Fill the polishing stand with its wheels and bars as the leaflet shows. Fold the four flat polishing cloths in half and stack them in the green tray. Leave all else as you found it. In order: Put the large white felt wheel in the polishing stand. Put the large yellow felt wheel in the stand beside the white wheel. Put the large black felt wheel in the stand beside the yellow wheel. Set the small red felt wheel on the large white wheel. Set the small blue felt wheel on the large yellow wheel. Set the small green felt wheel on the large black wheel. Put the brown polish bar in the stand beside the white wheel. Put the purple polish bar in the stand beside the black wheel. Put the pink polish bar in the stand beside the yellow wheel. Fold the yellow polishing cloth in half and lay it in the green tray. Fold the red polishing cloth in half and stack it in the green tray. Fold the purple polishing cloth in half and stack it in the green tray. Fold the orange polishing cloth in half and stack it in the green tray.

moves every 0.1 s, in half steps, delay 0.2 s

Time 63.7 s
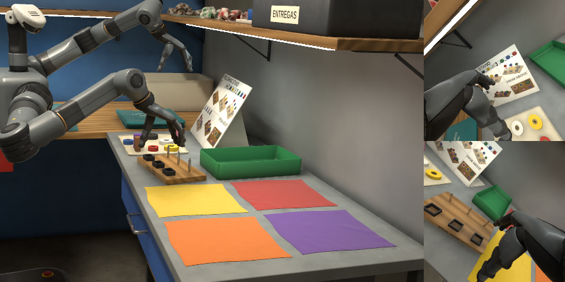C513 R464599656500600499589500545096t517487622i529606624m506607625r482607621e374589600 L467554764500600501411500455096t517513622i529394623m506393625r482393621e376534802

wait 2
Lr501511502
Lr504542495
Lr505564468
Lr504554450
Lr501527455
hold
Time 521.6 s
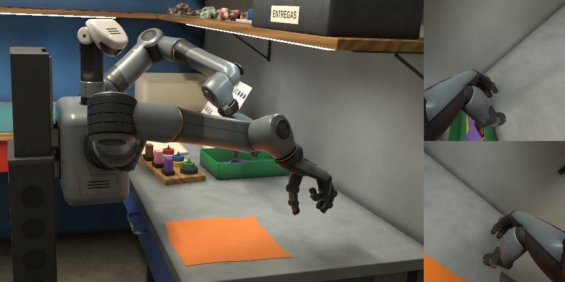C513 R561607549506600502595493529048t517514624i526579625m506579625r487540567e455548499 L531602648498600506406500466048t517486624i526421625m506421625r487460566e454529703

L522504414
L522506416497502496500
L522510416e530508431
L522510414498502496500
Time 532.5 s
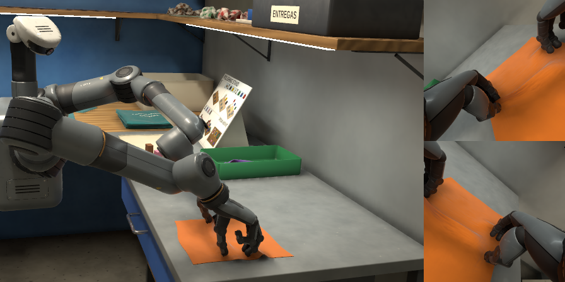C513 R518629535501600500597500525035t517520624i526571625m506571625r487540566e422550485 L506629581501600500403501475003t517464622i524444624m506444623r487458558e441554650

Rt500498500 Lt500512501i501485500m500487501r500500506
Rt499499501m500499500 Lr500500504
Lt500506500
Rt499500500 Lt499504500i500499500m500498500
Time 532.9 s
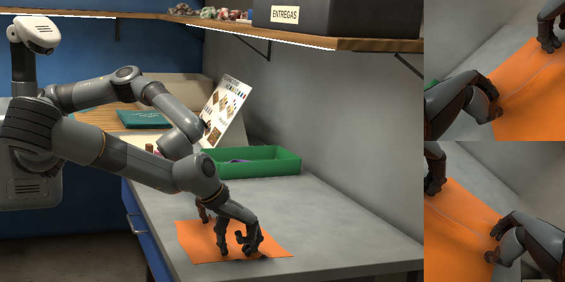C513 R518629535500600500597500525035t517520624i526571625m506571625r487540566e421550485 L506629581501600500403501475025t517474623i525432624m506432624r487459565e441554650

hold
Rt500500499 Lt500501500
Lt500499500
Rt500501500
Rt500502500
Ri500499499
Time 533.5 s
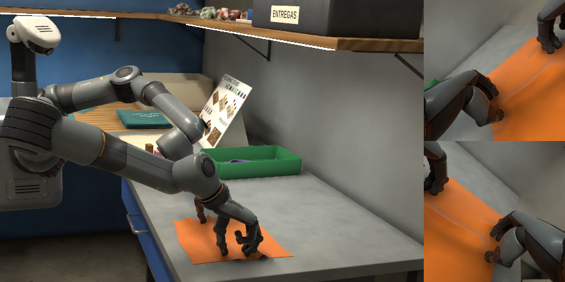C513 R518629535500600500597500525034t517521623i526571625m506571625r487540566e421550485 L506629581501600500403501475032t517478623i526429624m506430624r487459566e441554650

hold
Rt500503500
hold
R500506500 L502502500
R502504500500500502500t500504501
Ri500501501 L502504500500500502500
R502504500500500502500t500504500
hold
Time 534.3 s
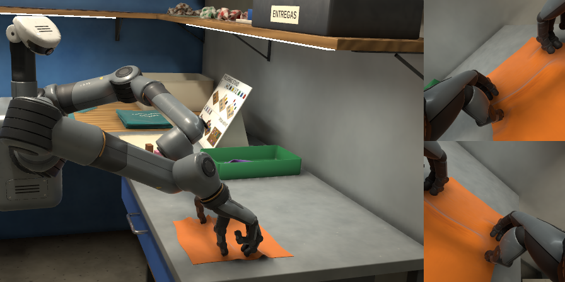C513 R518629535499600500597501525032t517522624i526570624m506571625r487540566e422550485 L506629581501600500403501475032t517477623i526429624m506430624r487459566e441554650

R502502500
Rt500503499
L500502500
Rt500500499 Lt500499501
R500504500t500498500
Ri500501499
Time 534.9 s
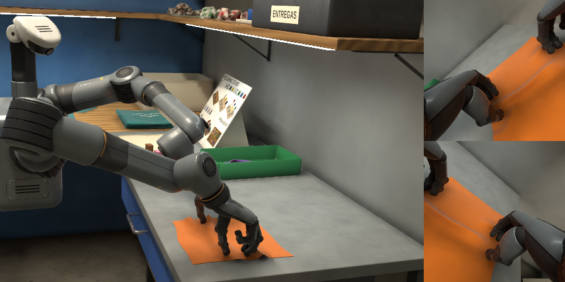C513 R518629535499600499597501525028t517525623i526570625m506570625r487540566e422551485 L506629581501600500403500475031t517477624i526429624m506430624r487459566e441554650

Rm500501500
hold
Rt500499500
Rt500498500 Lt500500499
hold
Ri500500501 L502502500500500502500
L502502500
Rt500498501 L500502500500500504500
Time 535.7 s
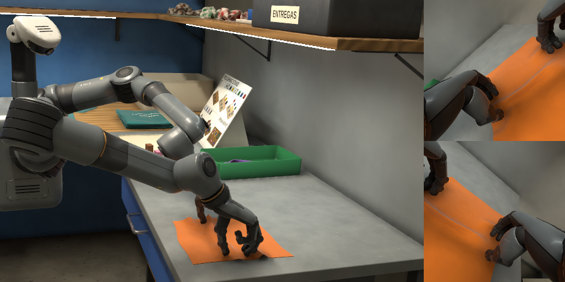C513 R518629535499600499597501525030t517524623i526571624m506570624r487540566e422550485 L506629581500600500403500475031t517477624i526429624m506430624r487459566e441554650

L500502500
Rm500501501
R500504500500500502500
hold
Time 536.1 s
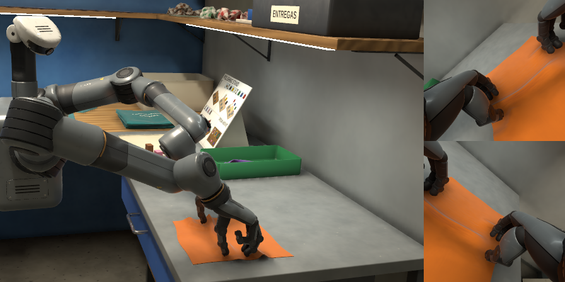C513 R518629535499600500597501525031t517523624i526571625m506571624r487540566e422550485 L506629581498600499403498475031t517477623i526429624m506429624r487459566e441555650

Li500500501
hold
Rt501498500
hold
Rt500501499i500498499m500499500 Li500503500m500501500
Rt500506500i499494500m500495500 L500504500500500500500t500496500i499507499m500505500
Ri500495500 L500502500
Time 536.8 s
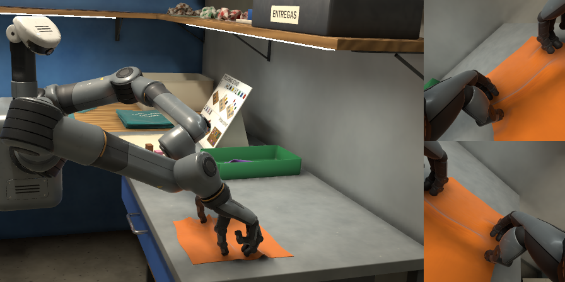C513 R518629535499600499597501525032t517522624i526571625m506570625r487540566e422551485 L506629581499600499403498475031t517477623i526429625m506429624r487459566e441555650

R500504500500500500500i500496500m500495500 Lt500496500m500505500
Rt500502499m500498499 L498502500500500500500t500496500i500501500m500503500
Rt501515496i499492498m500492497r500500498 Li500501500
R498502498t502525491i499487496m500488495r500500497 Lt500501500i500499500m500501500
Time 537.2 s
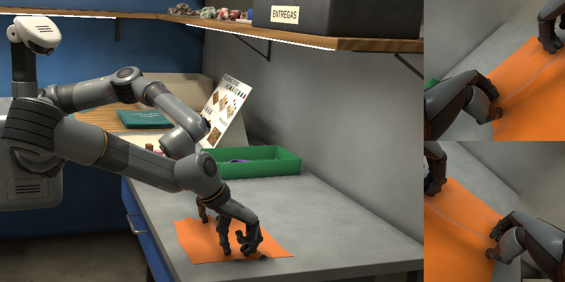C513 R519629535499600499597501526023t517527624i525566625m506567625r487540566e422551485 L506629581499600499403499475022t517473623i525435624m506434625r487459566e441555650

R500502500t503528490i499486496m500487495 Lt500498500i500502500m500502500
Rt502517493i499491497m500492497r500500497 Lt501490497i500506499m500506498r500500498
R500502500t501508498i500495499m500497500r500500497 Lt502482495i499509498m500509497r500500497
Rt501503500i500496500m500499501 Lt502483494i499509497m500509496
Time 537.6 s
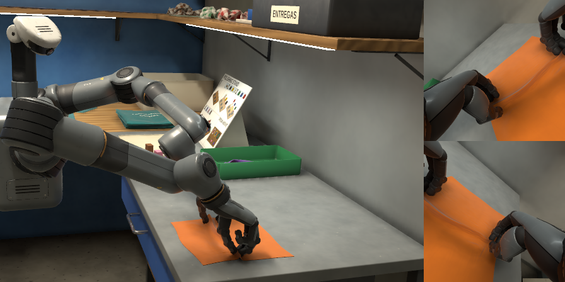C513 R518629535499600499597501525000t518543619i525558622m506558621r487540564e422550485 L506629581499600499403499475020t517472623i525435624m506435625r487459566e441554650

Rt500499501i500498500m500500501r500500497 Lt501492498i500505499m500505499r500500497
Rt500497501i500498500m500500501 Lt499501501i500501500m500500501r500500497
Rt500496502m500501501r500501497 Lt499504502i500499501m500498502
Rt500495502i500500501m500501501 Lt499505502r500500497
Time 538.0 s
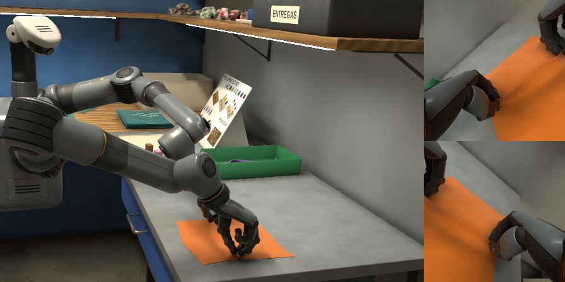C513 R518629535499600499597501525000t518542620i525558624m506558622r487541560e422550485 L506629581499600499403499475000t518458620i524442623m506444622r487459563e441555650

Rt500495502m500502501r500501500 Lt499505502
Rm500501501r500500502 Lt499510502i501493501m500494501r500500506
R500504500r500500503 Li501494501r500500506
R500502500t499498500i500502500m500501500r500499503 L502498500t500509501i501493501m500492501r500500506
R500498500t499493501i501508501m500506501r500499504 L502494500t500511501i501488501m500490501
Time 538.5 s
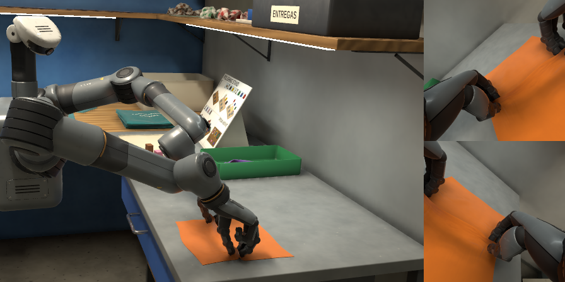C513 R518629535499600500597501525005t518537622i524557624m506559623r487542558e422550485 L506629581499600499403499475004t517463622i525442624m506442623r487459560e441555650

R500496500t499487501i501513501m500512501r500499505 L500494500i501488500m500491500
Rt500486501i501514501m500512501r500500505 L500496500t500507500i501493500m500494500
Ri501509500r500500503 Li500499500
Li500501500
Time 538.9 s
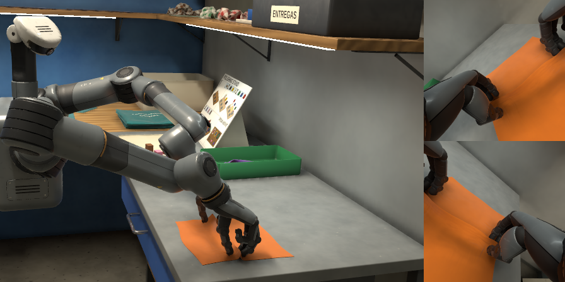C513 R518629535499600499597501525017t517531623i525564625m506564625r487540564e422550485 L506628581499600499403499475030t517476624i526429625m506430625r487459566e441554650

R500500500
hold
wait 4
R502500498 L500500502
R504500497 L501502506502500498500
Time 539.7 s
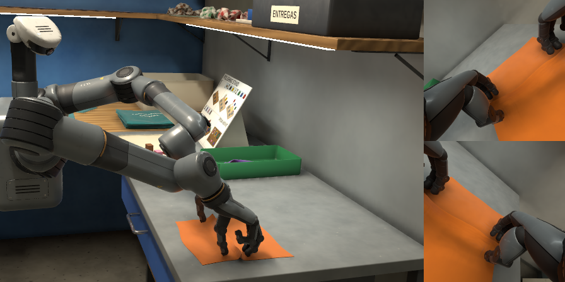C513 R518629535499600499597501525035t517521624i526573625m506572625r487540567e422550485 L507628581499600499403499475035t517479623i526427625m506428624r487459566e441554650

R504502497 L501504506
R502504498
R500506500 L500502502
Rm500501500
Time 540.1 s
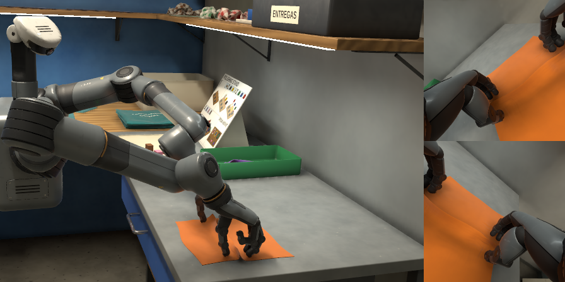C513 R519629534499600499597501525035t517521624i526572625m506572625r487540567e422551485 L507628581500600500403500475035t517479623i526427625m506428624r487459566e441554650

R500504500502500500500 L502502500
hold
Ri500501500m500502500 L500502500
L500502500
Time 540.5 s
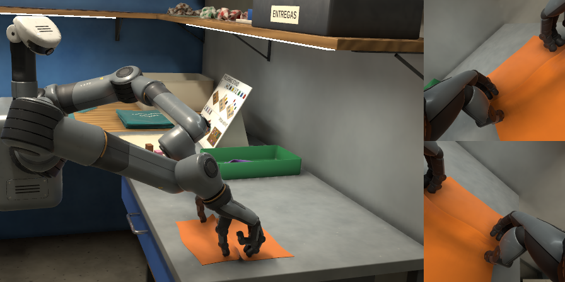C513 R519629534499600500597501526035t517521624i526572625m506572624r487540567e422551485 L507629582500600500403500475035t517479623i526427625m506428624r487459566e441554650

L500502500
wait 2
Rt500506500i500495500m500496501 Lt500495500i500505500m500504500
hold
Ri499495500m500495500 Lm500505500
Rt500506500i499495500m500494500 Lt500496500i499506500m500505500
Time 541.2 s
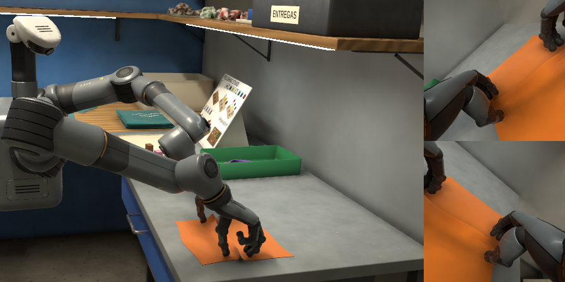C513 R519629534499600500597501525035t517521624i526572625m506572624r487540567e422551485 L507629582500600500403500475035t517479623i526427625m506428624r487459566e441554650

Rm500494500 Lm500505500
R498504500m500494500 Lt500497500i499506499
Rt501512496i499493498m500493497r500500499 Lt500496499m500502499
R498504500t502522492i499488496m500488495r500500497 Lt502484495i499511497m500507497r500500498
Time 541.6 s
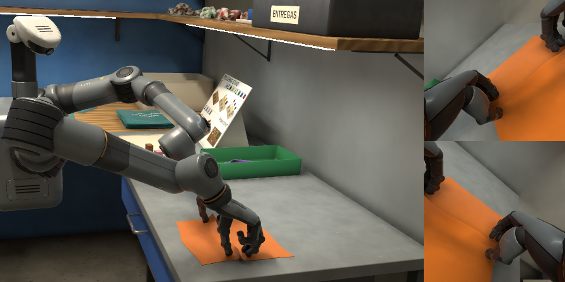C513 R519629534500600500597500526024t517527624i525565625m506569625r487540567e422551485 L507629582500600500403500474024t517473623i525432625m506434624r487459566e441554650

Rt502520493i499489497 Lt500500501i500502500m500501500r500501500
Rt501509498i500495499m500495499r500500497 L498502500t500497500i500502500m500501500
R500500500t500502500i500499500m500500501r500500497 Lt501491498i500505499m500505499r500500498
R500502500t500499501i500499500m500501501r500500497 Lt500504501i500496501m500498501r500500501
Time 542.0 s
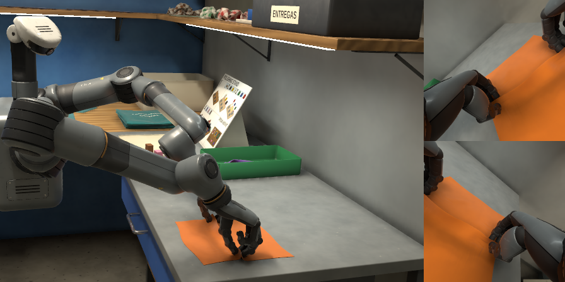C513 R519629534499600500597501526001t518541620i524557622m506560622r487540565e422551485 L507629582500600500403500474009t518465621i525439624m506439623r487459566e441554650

Rt500498501r500500497 L502502500
R500504500t499496502i500500501m500501501r500500497 Li501493502r500500502
R500504500t499496502i500501501r500501498 Lm500497501
Rt499496501r500501500 Li500495501
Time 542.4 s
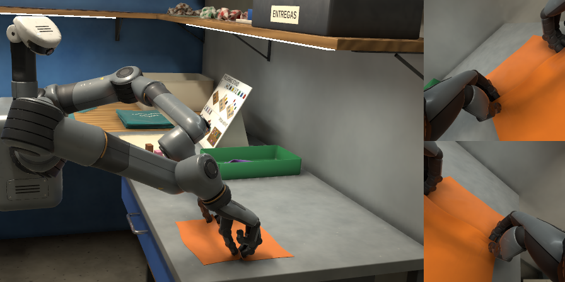C513 R519629534499600500597501526001t518540621i524557623m506559623r487540561e422551485 L507629582500600500403500475010t517466623i525440624m506439623r487460566e441554650

R500504500t500497501r500501502 Lt499502500m500498501
Rm500501501r500500503 Li500495501m500498501
Rt500497501r500499503
Rr500499503 Li500495501
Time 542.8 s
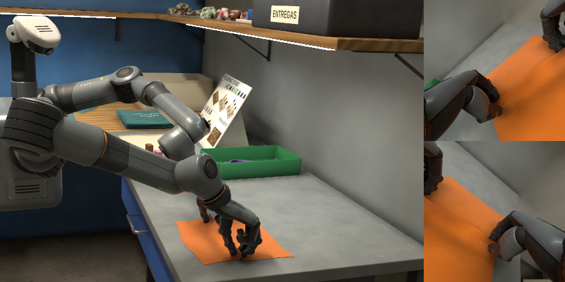C513 R519629534499600500597501526004t517538622i524557624m506560623r487541560e422551485 L506629581500600500403500475017t517470623i525437624m506437624r487460567e441554650

Lt500499500m500498501
Rr500500502
Rt500497501 L502502500m500497501
R500504500
Rr500500501
hold
Li500498501m500498501
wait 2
R502500502498500502500t499495501i500503501m500503501 L506498503500500502500t500506500i501492500m500492501
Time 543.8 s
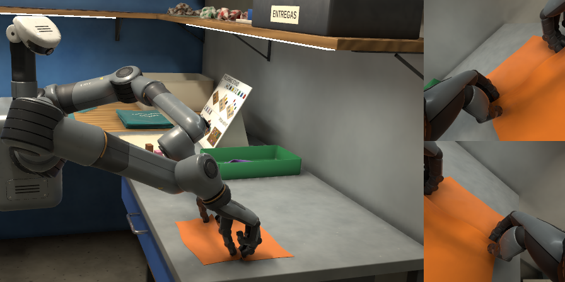C513 R519629534499600500597501526004t517537623i524557624m506559624r487540565e422551485 L506629581500600500403500475018t517470623i525435625m506436625r487460567e441554650

R504496502t499486502i501512502m500511502r500500501 L508496503500500504500t500512500i501485499m500484500
R504494502500500502500t500478501i502521501m500519501 L506496501t500517500i502482499m500480499
R502494500t500478500m500519500r500500501 L500496500t500514500i501488499
Ri501515499m500516499r500500501 Li500495500m500494499
Rm500507499 L500498500m500501500
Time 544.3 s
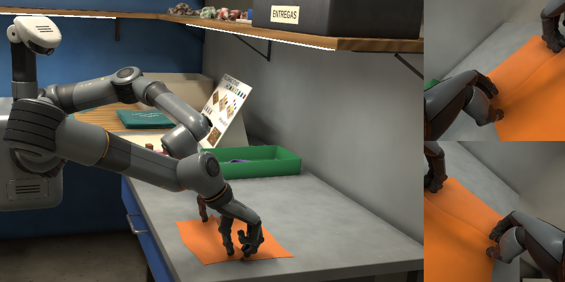C513 R520629534498600499597502525026t517526624i525568626m506568625r487540566e423551485 L507628582498600500403498475042t517480624i526422625m506422625r487460567e441555650

R500500500
Li500501500
hold
hold
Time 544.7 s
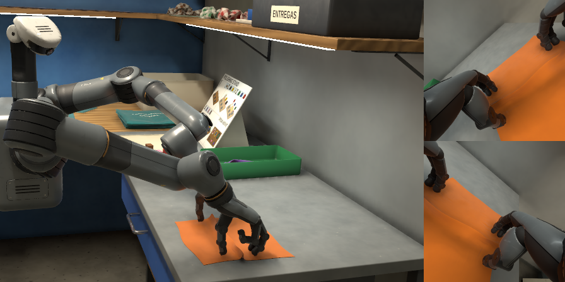C513 R520628534498600499597502525055t517511623i527582625m506583624r487540567e423551485 L507628582498600500403498475055t516489624i527417625m506417624r487460567e441554650

hold
hold
hold
R500500500
R500502500 L500502500
R500504500 L500504500
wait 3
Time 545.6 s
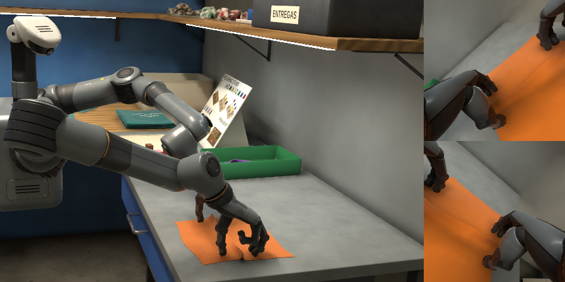C513 R520629534498600499597502525055t517511623i527582625m506583624r487540567e423551485 L507628582498600500403498475055t516489623i527417624m506418624r487460567e441555650

R500502500 L500502502
R500504500
R498506500 L500504500
R498508500m500500501 L500506500
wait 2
